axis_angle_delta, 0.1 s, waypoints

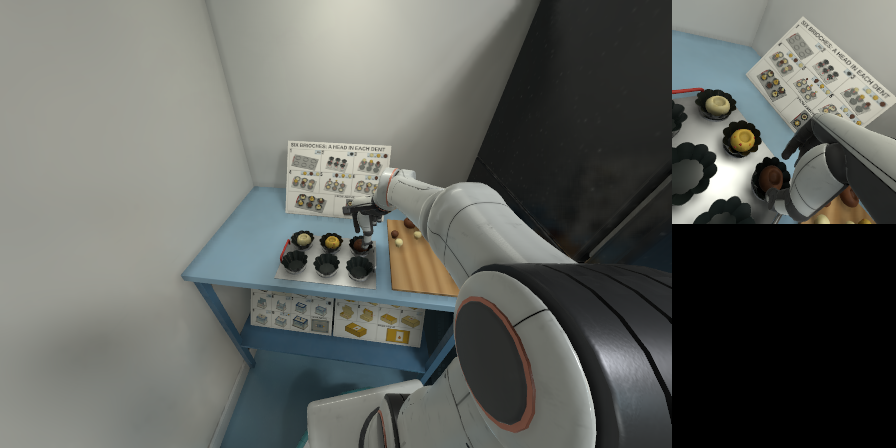R 570 -43 927, 0 0 -100, 100 5 0, 36, tips 22 27 176, 21 106 178, 9 62 105, -14 57 94, -30 55 84. Base. Head -10 39. Camera 25 141 1441, 76 -14 -63, -17 -98 0

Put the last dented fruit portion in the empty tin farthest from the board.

position: -0.2 -2.2 4.1; rotation: 0.51 -0.28 0.81 0.8; gripper: 4.0; thumb: 0.0 -0.3 0.0; index: 0.0 0.3 0.0; middle: 0.0 0.0 0.0; ring: 0.0 0.1 0.0; little: 0.0 0.0 0.0
